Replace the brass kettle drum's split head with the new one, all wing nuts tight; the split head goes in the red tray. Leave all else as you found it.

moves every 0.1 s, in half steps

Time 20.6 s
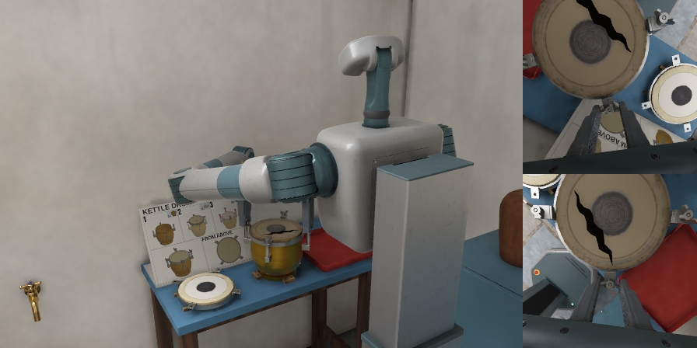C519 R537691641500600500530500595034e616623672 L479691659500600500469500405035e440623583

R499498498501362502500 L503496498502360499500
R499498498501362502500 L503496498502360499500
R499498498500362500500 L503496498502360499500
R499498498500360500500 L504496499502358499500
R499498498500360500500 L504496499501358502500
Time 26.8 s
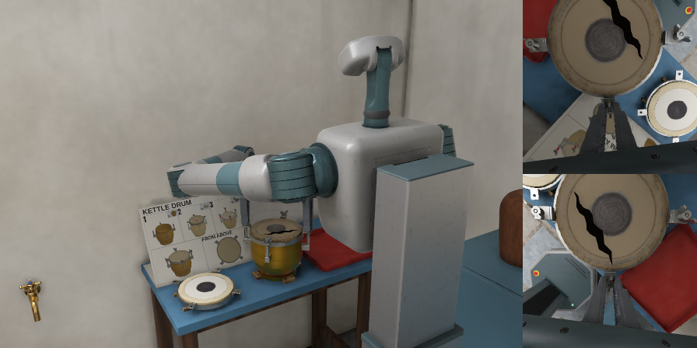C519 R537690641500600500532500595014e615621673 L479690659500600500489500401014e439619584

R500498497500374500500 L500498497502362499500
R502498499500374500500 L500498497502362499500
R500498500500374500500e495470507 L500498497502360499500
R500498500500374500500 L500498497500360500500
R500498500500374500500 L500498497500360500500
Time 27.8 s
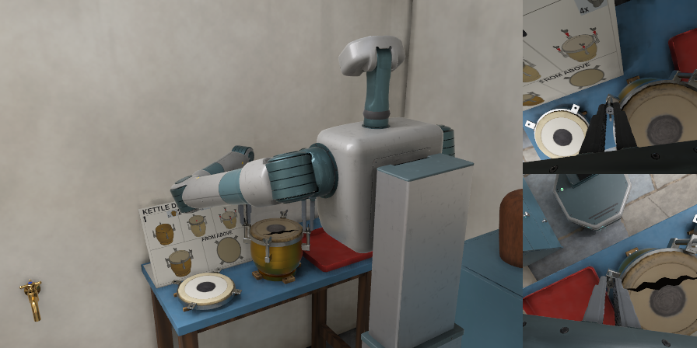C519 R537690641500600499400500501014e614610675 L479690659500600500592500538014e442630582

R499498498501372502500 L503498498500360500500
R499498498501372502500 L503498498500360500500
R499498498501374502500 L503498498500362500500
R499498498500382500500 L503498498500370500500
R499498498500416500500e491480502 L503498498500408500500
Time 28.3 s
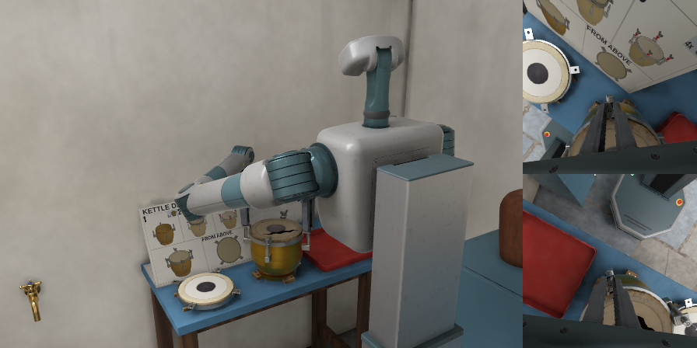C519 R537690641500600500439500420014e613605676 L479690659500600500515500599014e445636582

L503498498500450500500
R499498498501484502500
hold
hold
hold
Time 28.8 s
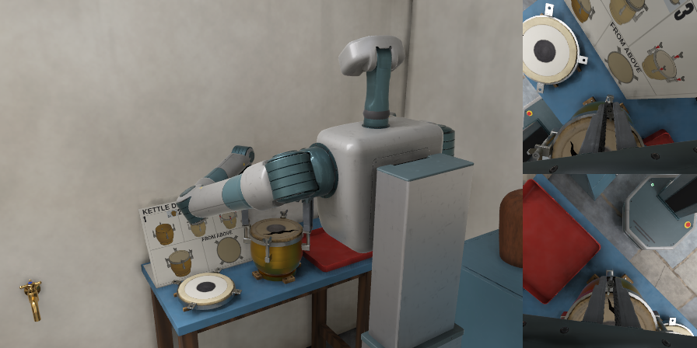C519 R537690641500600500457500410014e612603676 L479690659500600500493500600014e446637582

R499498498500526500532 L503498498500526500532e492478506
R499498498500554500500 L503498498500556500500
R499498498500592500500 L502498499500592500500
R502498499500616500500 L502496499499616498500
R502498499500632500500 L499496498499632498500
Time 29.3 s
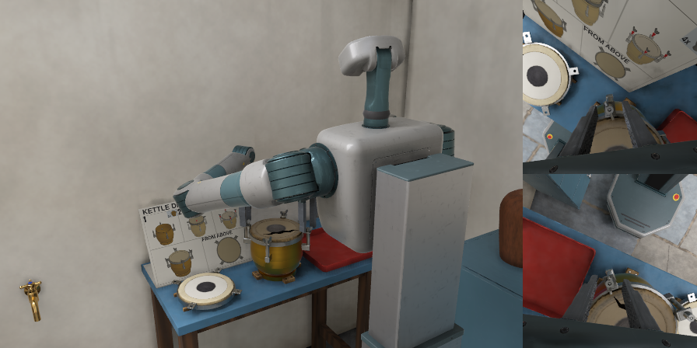C519 R537690642500600499422500438046e613606676 L479690659500600500538500593046e444632582

R500498497500638500500 L499496498500638500500
R502500496502640499500 L500498497500640500500
R500500497502640499500e506522498 L500498497500640500500
R502500499502640499500 L500498497499640498500
R502498499501640502500 L500498497499640498500
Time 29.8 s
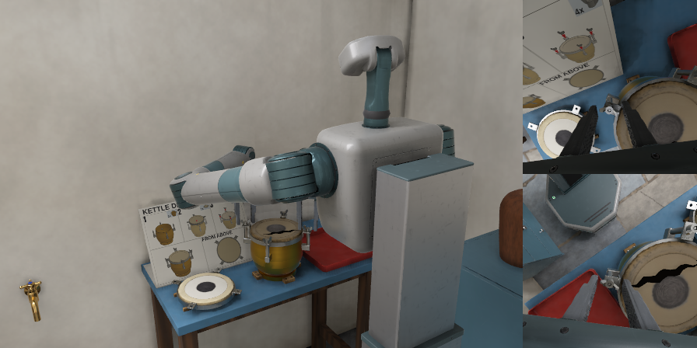C519 R537690641500600500403500526046e614611675 L479690659499600500597501525046e441625583

R502498499501640502500 L502498499500640497500
R500498497500640500500 L500498497502640499500
R500500497500640500500 L500498497502640499500
R500500497500640500500 L500498497500640500500
R502500499500640500500e502526493 L502498499500640500500
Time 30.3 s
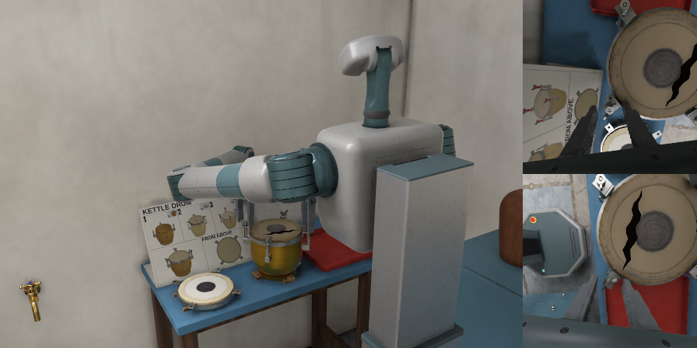C519 R537690641500600500484500599046e615618673 L479690659500600500562500422046e439620583

R502498499500640500500 L502498499500640500500
R502498499502640499500 L500500497500640500500
R500498497502640499500 L500498497500640500500
R500498497502640499500 L500498497500640500500
R500500497500640500500 L502498499500640500500
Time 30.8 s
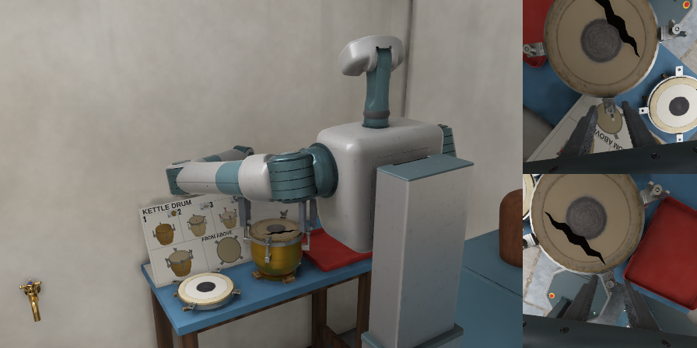C519 R537690642500600500577500563046e616625672 L479690659500600500463500407046e438616584

R502500499501640502500 L502498499498640501500
R502500499500640500500e501532489 L502496499498640501500
R502500499502640499500 L500498497500640500500
R502498499502632499500 L500498497500632500500
R500498497502594499500 L500498497500592500500
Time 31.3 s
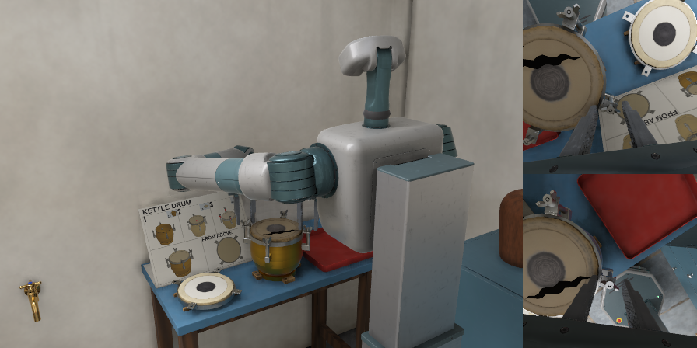C519 R537690642500600500594500466046e617632669 L479690659500600500401500484046e438613585

L500498497500548500500
R500498497500516500500
hold
hold
hold
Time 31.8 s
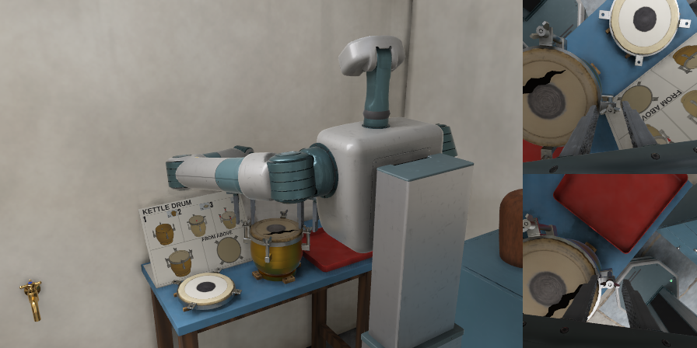C519 R537690642500600500584500446046e617634668 L479690659500600500400500505046e438612585

R500498497500476500481 L500498497500476500481
R500498497500450500500 L500498497500448500500
R502498499500412500500 L502498499500410500500
R502498499500386500500 L502498499500384500500
R502498499500368500500e498462514 L502498499500368500500
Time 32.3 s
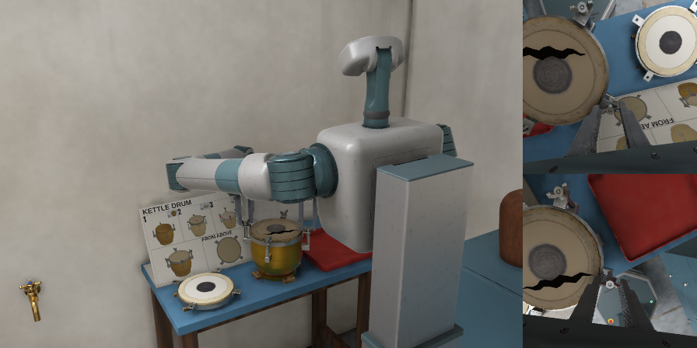C519 R537690642500600500600500496034e616631670 L479690659500600500412500453035e438613584

R502498499500362500500 L502498499500362500500
R502498499500360500490 L502498499500360500490
R502498499500360500500 L502498499500360500500
R502498499500360500500 L502498499500360500500
R502498499500360500500e497464510 L502498499500360500500
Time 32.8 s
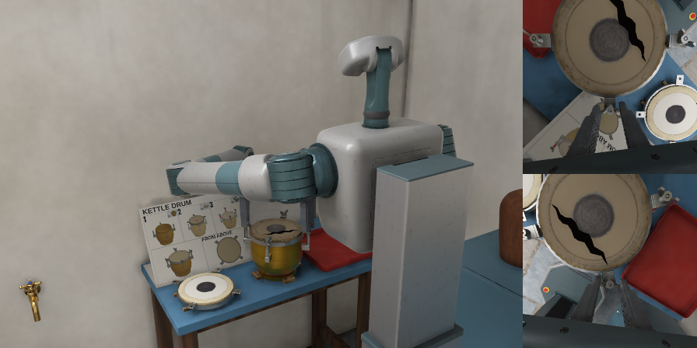C519 R537690642500600500554500584034e616623672 L479690659500600500496500400035e439617584

R502498499500360500500 L502496499500360500500
R502498499500360500500 L502496499500360500500
R502498499500360500500 L502496499500360500500e510528500
R502498499500360500500 L502496499500360500500
R502498499500360500500 L502496499500360500500
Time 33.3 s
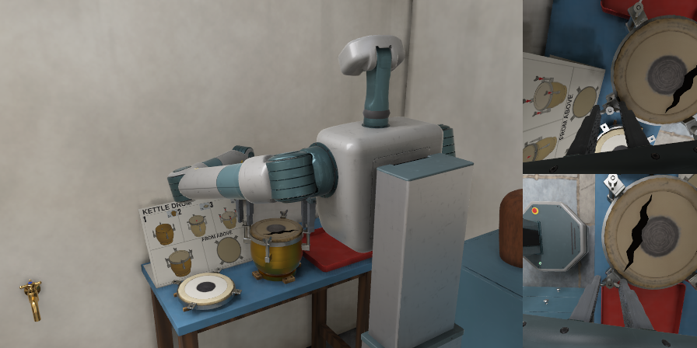C519 R537690641500600500454500589034e615616674 L479690659500600500584500446035e440621583

R502498499500360500500 L502496499500360500500
R502498499500360500500e492468506 L502496499501360502500
R502498499500360500500 L502496499501360502500
R502498499500360500500 L502496499501360502500
R502498499500360500500 L502496499500360500500
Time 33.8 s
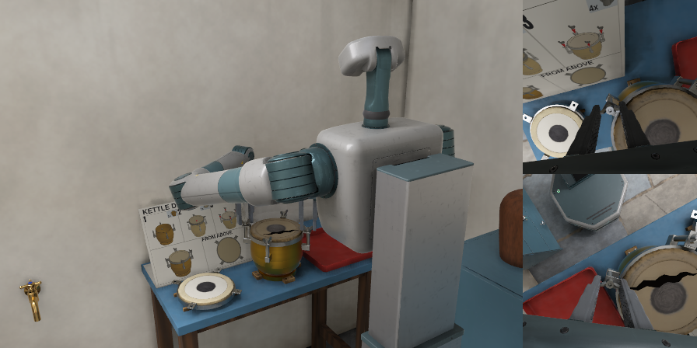C519 R537690641500600500400500505034e614610675 L479690659500600500589500546035e441627583

R502498499500360500500 L502496499500360500500
R502498499500360500500 L503496498500360500500
R502498499500360500500e490470503 L503496498500360500500
R500498500500368500500 L503496498500368500500
R500498500500406500500 L503496498500406500500
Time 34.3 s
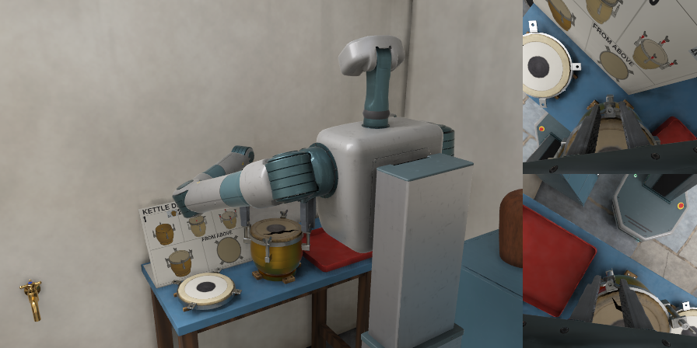C519 R537690641500600499443500418034e613604676 L479690659500600500508500600035e444632582

R500498500501450502500 L503496498500450500500
hold
hold
hold
hold
R500498500500516500511 L502496499500518500511
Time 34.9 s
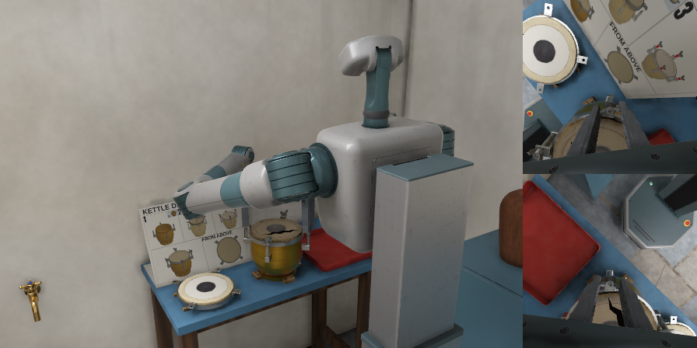C519 R537690641500600499455500411034e612603676 L479690659500600500494500600035e444634582

R500498500500538500500 L502496499500538500500
R500498497500574500500 L500498497500574500500
R502498496502606499500 L500500497500606500500
R500498497502628499500 L500500497500630500500
R500498497500636500500 L500498497500638500500
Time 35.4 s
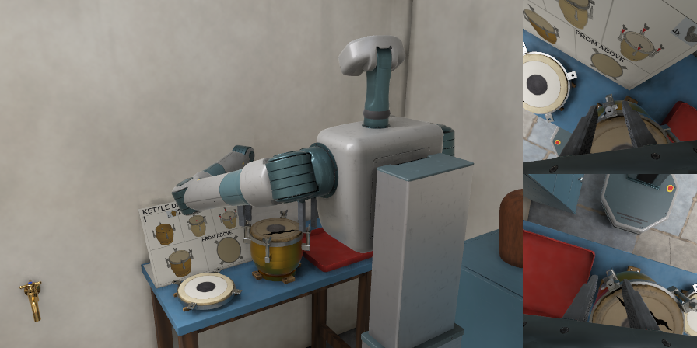C519 R537690642500600500414500449045e613606675 L479690659500600500549500587046e443630582

R500500497500638500500e509522498 L500498497500638500500
R500498497501638502500 L500496497500638500500
R502498499500638500500 L500498497500640500500
R502498499500638500500 L500498497500640500500
R502498499500638500500 L502498499499640498500
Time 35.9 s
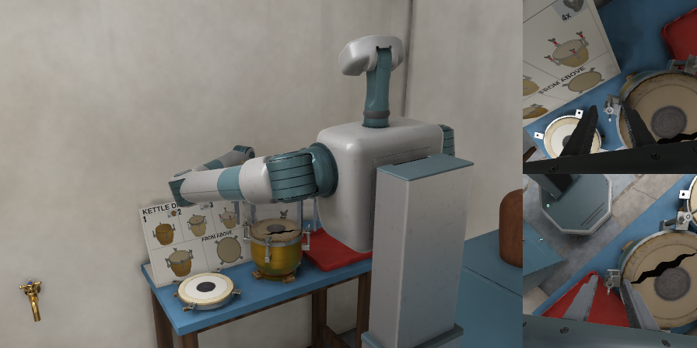C519 R537690642500600499412500547045e615612675 L479690659500600500600500502046e441624583

R500500497502638499500 L502498499499638498500
R500498497502638499500 L500498497500638500500
R500498497500638500500e503526495 L500498497500640500500
R500498497501640502500 L500496497500640500500
R500500497501640502500 L500496497499640498500
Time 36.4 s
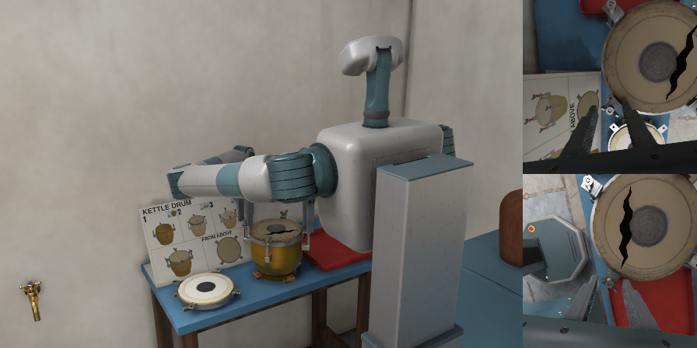C519 R537690642500600500495500600045e616618673 L479690659500600500552500415046e439619584

R500498497500638500500 L500498497499638498500
R502498499500638500500 L502498499500640500500
R502498499502638499500e501528492 L502498499500640500500
R502500499502638499500 L502498499500640500500
R500498497502638499500 L500496497500638500500
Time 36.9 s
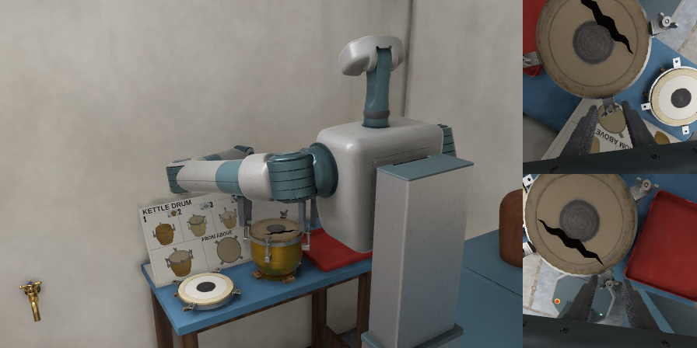C519 R537690642500600500583500555045e616625672 L479690659500600500453500412046e439615584

R500500497500638500500 L500498497500638500500
R500498497500638500500 L500498497500640500500
R500500497500630500500e500530490 L502498499500632500500
R502498499500592500500 L500498497500594500500
R502498499502548499500
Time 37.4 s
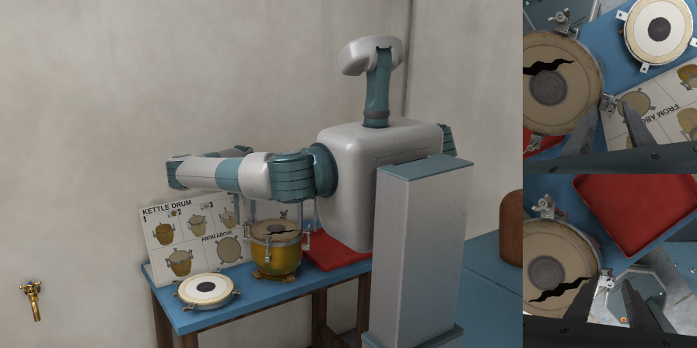C519 R537690642500600500593500463045e617632669 L479690659500600500401500489046e438612585

R502498499502516499500 L500498497500516500500
R500498497
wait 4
L502498499
hold
hold
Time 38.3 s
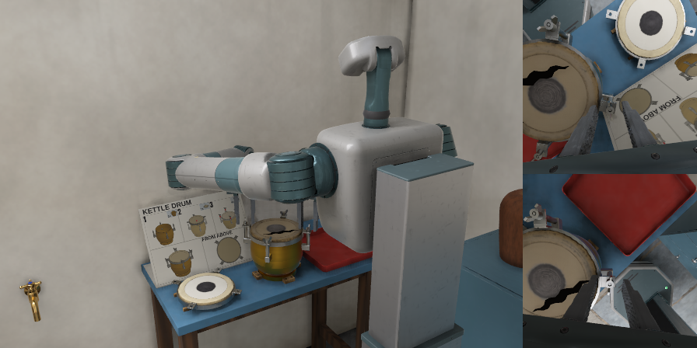C519 R537690642500600500590500457045e616632669 L479690659500600500400500496046e438612585

R500498497500484500460 L502498499500484500460
R500498497500464500460 L502498499500462500460
R500498497500426500460 L502498499500426500472
R502498499500394500500 L503498498500394500500
R502498499500372500500 L503498498500372500500
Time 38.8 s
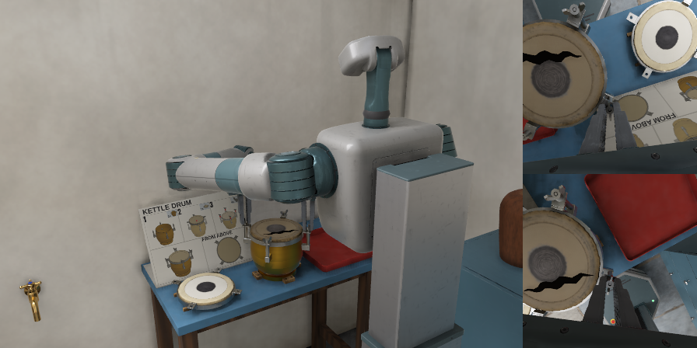C519 R537690641500600500600500492014e616630670 L479690659500600500408500460014e438613585

R502498499500364500500 L503498498500362500500
R502498499498362501500 L503498498500360500500
R502498499500362500500e499464511 L503496498500360500500
R502498499500362500500 L503496498500360500500
R502498499500362500500 L503496498500360500500e508524501
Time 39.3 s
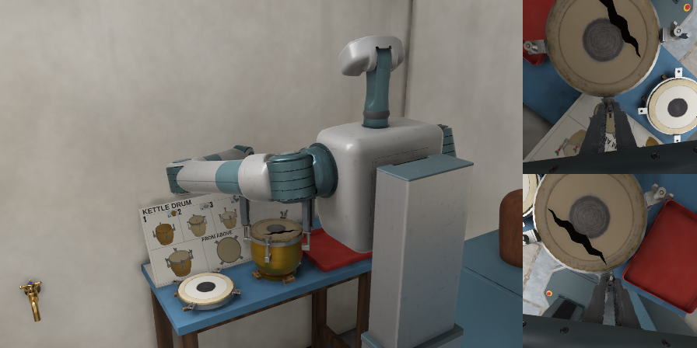C519 R537690641500600500559500581014e616622672 L479690659500600500486500401014e439616584

R502498499500360500500 L504496499502360499500
R502498499500360500500 L504496499502360499500
R502498499500360500500 L504496499502360499500
R502498499500362500500e492468506 L504496499500360500500
R502498499500362500500 L504496499501360502500
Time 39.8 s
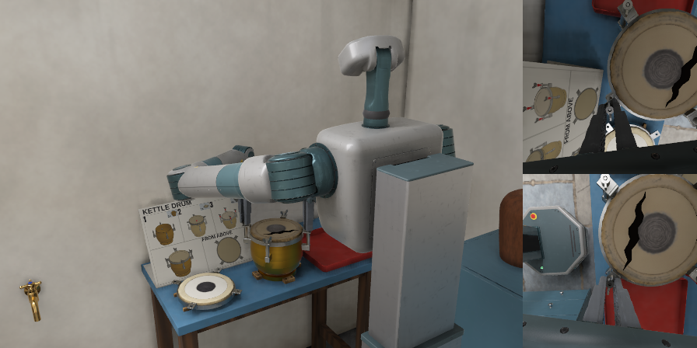C519 R537690641500600500460500592014e615616674 L479690659500600500579500438014e440621584

R502498499500362500500 L504496499501360502500
R502498499500362500500 L504496499503360500500
R502498499500362500500 L503496500503360500500
R502498499500362500500 L503496500503360500500
R502498499500360500500e491470505 L503496500502360499500
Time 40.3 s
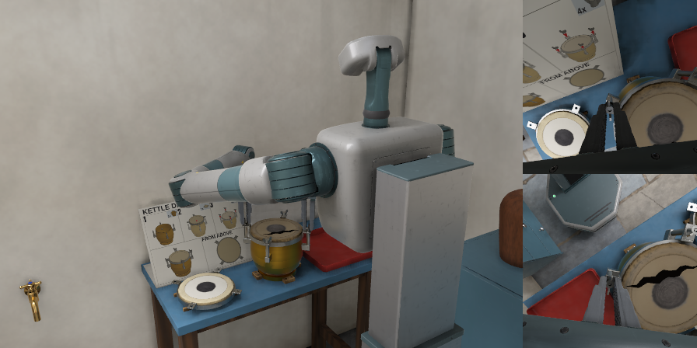C519 R537690641500600500401500514014e614610675 L479690659500600500593500536014e441625583

R502498499500360500500 L503496500502360499500
R502498499500360500500 L503496500500360500500
R502498499500362500500 L502496499500360500500
R502498499500370500500 L502496499500366500500
R502498499500408500500 L502496499501406502500
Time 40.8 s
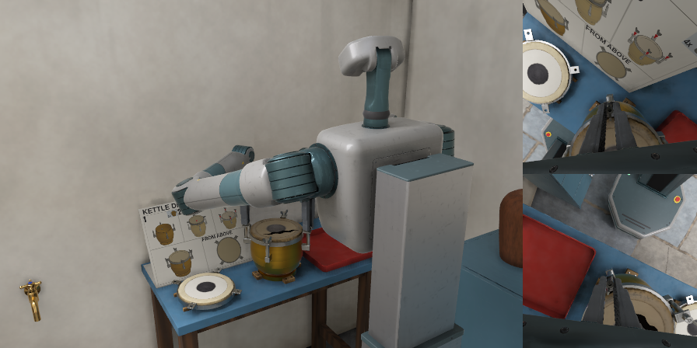C519 R537690641500600499437500422014e613605676 L479690659500600500516500599014e443631582

R502498499501450502500 L502496499501450502500
hold
hold
hold
hold
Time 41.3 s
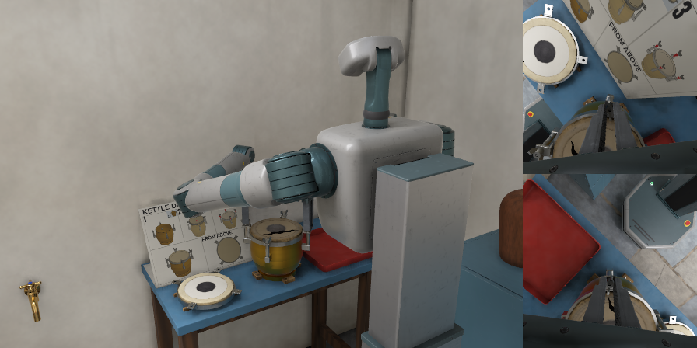C519 R537690641500600500456499410014e613604676 L479690659500600500495500600014e444632582

R502498499502530499532e494500499 L502496499500526500532
R502498499502562499500 L502496499500554500500e501496502
R502498499500598500500 L500498497500590500500
R500498497500620500500 L500500497500616500500
R500498497500634500500 L500498497500632500500
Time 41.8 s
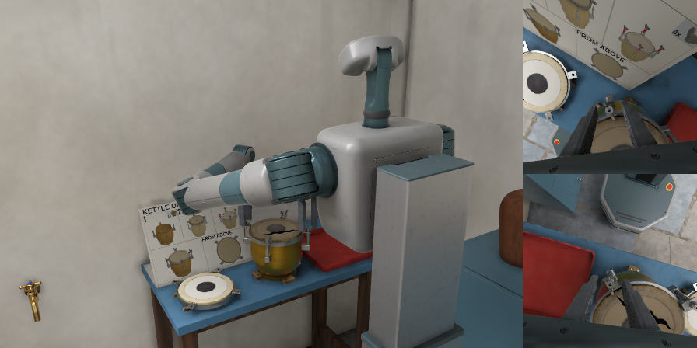C519 R537690642500600500414500450046e613606676 L479690659499600500547500588046e443631583

R500498497500638500500e506522498 L500498497499638498500
R500500497500640500500 L500498497499640498500
R499498498500640500500 L500498497499640498500
R502498499500640500500 L502498499502640499500
R502498499501640502500 L500498497502640499500
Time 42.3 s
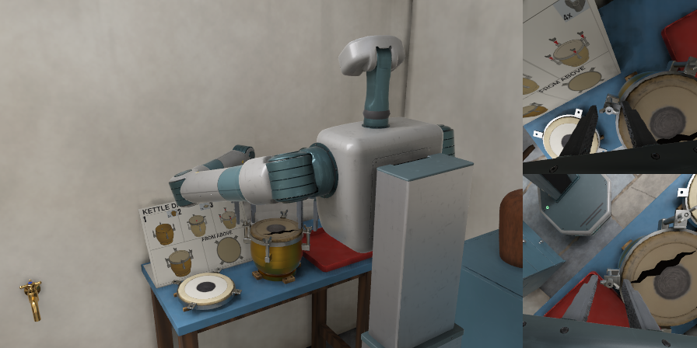C519 R537690642500600500413500549046e614611675 L479690659500600500600500504046e441624583

R502498499501640502500 L500498497500640500500
R500500497500640500500e503526495 L500496497500640500500
R500498497500640500500 L502498499500640500500
R500498497500640500500 L500498497500640500500
R500498497500640500500 L502498499499640498500
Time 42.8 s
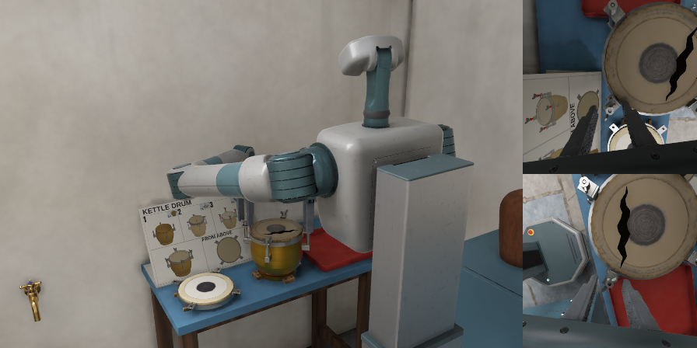C519 R537690642500600500499500600046e616617674 L479690659500600500553500415046e439619584

R500500497500640500500 L500498497500640500500
R500498497502640499500 L502496499500640500500
R500498497502640499500e499528493 L500498497500640500500
R500498497502640499500 L500498497500640500500
R500500500500640500500 L500498497500640500500
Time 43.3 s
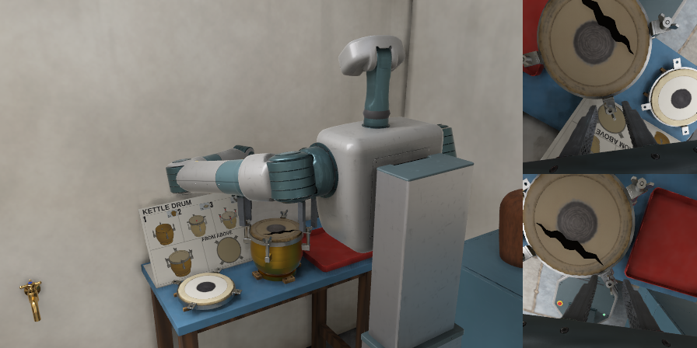C519 R537690641500600500586500551046e616624672 L479690659500600500453500412046e439615584

R502498499500640500500 L500496497500640500500
R502498499500640500500 L502498499498640501500
R502498499502640499500 L502498499498640501500
R500498497502632499500e499532488 L502498499500632500500
R500500497502594499500 L500498497500594500500
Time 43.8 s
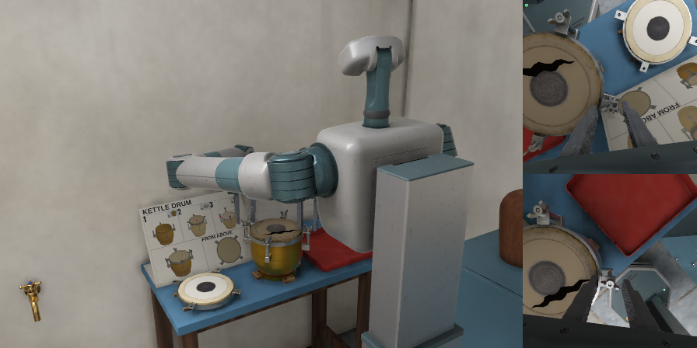C519 R537690642500600500588500453046e617632669 L479690659500600500400500493046e438612585

hold
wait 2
L500498497500500500500
hold
hold
R500498497500482500481 L502498499500484500481
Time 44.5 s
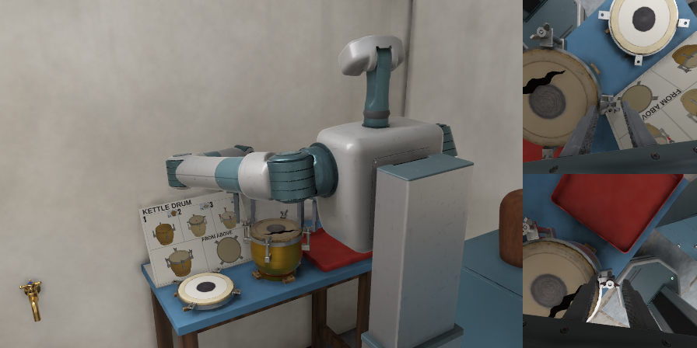C519 R537690642501600500582500443046e616633669 L479690659500600500400500506046e438611585

R500498497500458500500 L502498499500466500500
R500498497500420500500 L502498499500430500500
R500498497498390501500 L503498498500400500500
R500498497498370501500e501462514 L503498498500380500500
R500498497498362501490 L503498498500372500500
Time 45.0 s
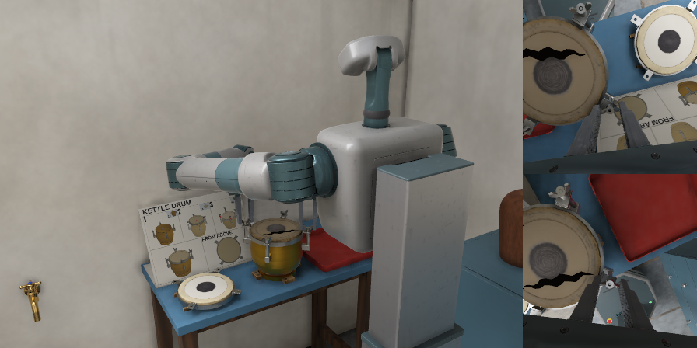C519 R537690642500600500600500498034e616629670 L479690659500600500411500455035e438613585

R502498499500360500500 L503498498500370500490
R502498499501360502500 L503498498500368500500
R502498499500360500500 L503498498500368500500
R502498499500360500500 L503498498500368500500
R502498499500360500500e497466510 L503498498501368502500
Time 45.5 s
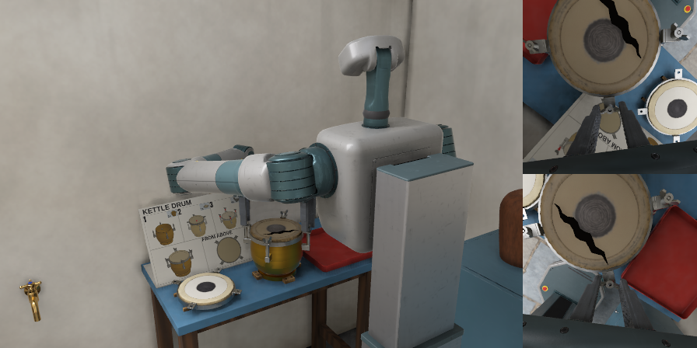C519 R537690641500600500552500585034e616622673 L479690659500600500487500401035e439616584

R502498499498360501500 L503498498500368500500
R502498499500360500500 L503498498500370500500
R502498499500360500500 L503498498502370499500
R502498499500360500500 L503498498503370500500
R502498499500360500500e495466507 L503498498503368500500
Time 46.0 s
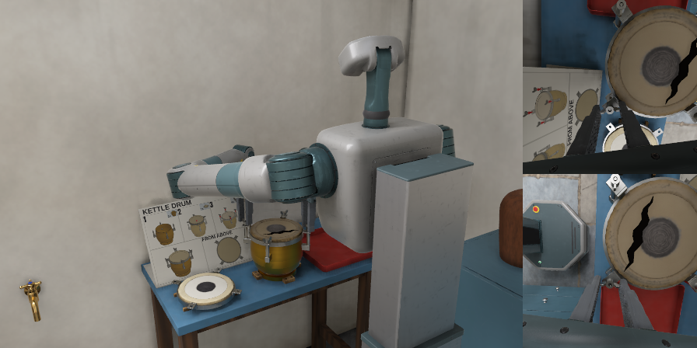C519 R537690641500600500452500588034e615615674 L479690659500600500574500433035e439619584

R502498499500360500500 L503498498500368500500e510526500
R502498499500360500500 L503498498500368500500
R502498499500360500500 L503498498500368500500
R502498499500368500500 L503498498501376502500
R502498499502406499500 L503498498500412500500
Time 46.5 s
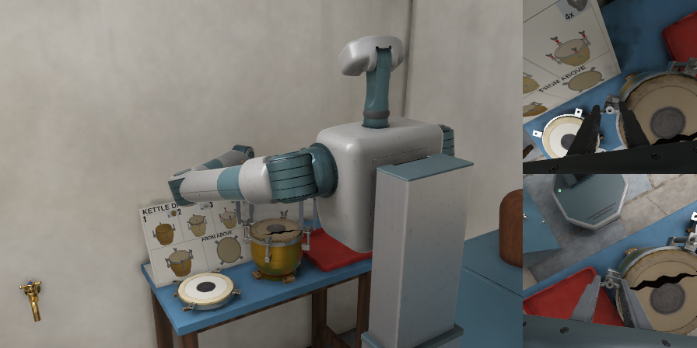C519 R537690641500600499400500504034e614609675 L479690659500600500597500524035e441624583

L502498499500454500500
hold
R500498500500496500500
hold
hold
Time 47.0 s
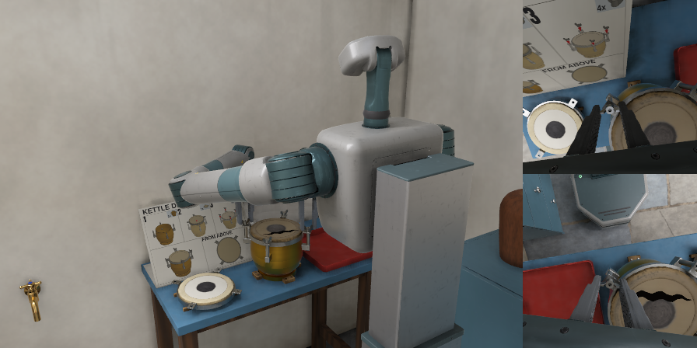C519 R537690641500600500402500482034e614608675 L479690659500600500590500543035e441625583

hold
R500498500500524500511 L503498498500518500511
R500498500500552500500 L502498499500540500500
R502498499500588500500 L502498499500578500500
R503498498502614499500 L500496497500608500500
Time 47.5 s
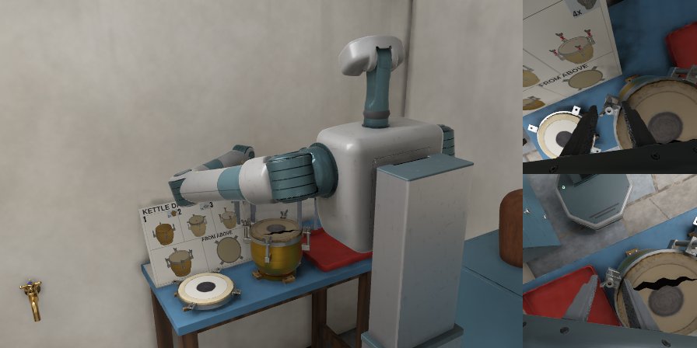C519 R537690642500600499401500516045e614609675 L479690659500600500599500515046e441624583

R502498496502632499500e503520498 L499496496500630500500
R500498497500638500500 L500496497500638500500
R500498497500640500500 L499500498500640500500
R500498497500640500500 L499498498500640500500
R500498497500640500500 L500498497500640500500
